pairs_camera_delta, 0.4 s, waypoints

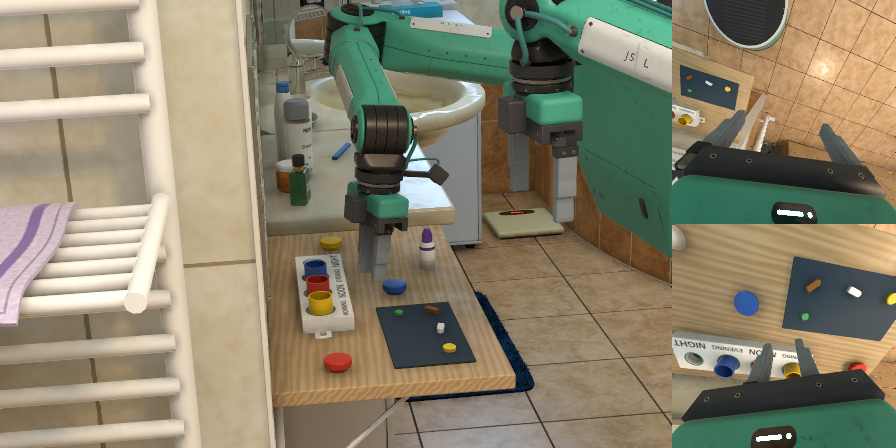R 53 66 1616, -6 96 28, 41 28 -87, 33. L 228 -33 1224, 5 94 33, 23 31 -92, 110. Camera 661, -5 -94 -33

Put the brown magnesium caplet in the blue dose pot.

R: position x=+86 y=+25 z=-19 rotation rx=-1.3 ry=-22.6 rz=-8.2 | L: position x=+0 y=+0 z=+0 rotation rx=-0.1 ry=+0.0 rz=+0.1
